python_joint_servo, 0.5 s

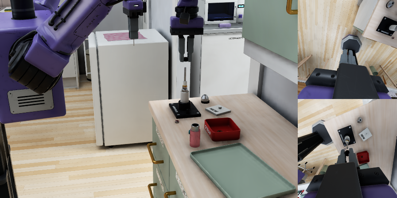R joints 140 15 48 87 -12 -91 -1, 507 -74 183, -1 0 -100, 96 -27 -1, 13. L joints 152 41 53 114 -15 -101 87, 403 158 217, 0 0 -100, 0 -100 0, 5. Torso joints 777. Base. Camera 90 -1077 467, 26 89 -36, 96 -29 -2
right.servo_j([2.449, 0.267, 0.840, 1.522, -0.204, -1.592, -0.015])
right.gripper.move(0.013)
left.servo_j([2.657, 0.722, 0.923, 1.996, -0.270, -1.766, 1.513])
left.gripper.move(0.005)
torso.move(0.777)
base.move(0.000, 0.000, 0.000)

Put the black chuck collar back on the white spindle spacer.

right.servo_j([2.426, 0.258, 0.832, 1.537, -0.238, -1.540, -0.023])
right.gripper.move(0.000)
left.gripper.move(0.000)
